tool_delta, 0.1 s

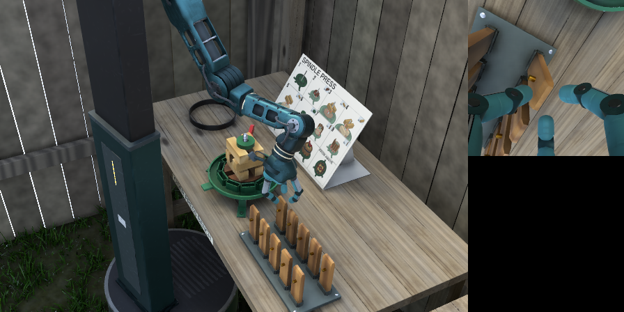R 152 1150 1246, 15 99 7, 89 -17 42, 33, tips 0 -25 153, 22 12 153, -21 12 153. Base. Camera 1302, 0 63 78, 100 -1 0

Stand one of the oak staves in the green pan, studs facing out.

R500498514500500500500t500500501i500501500m500500500 B500500500
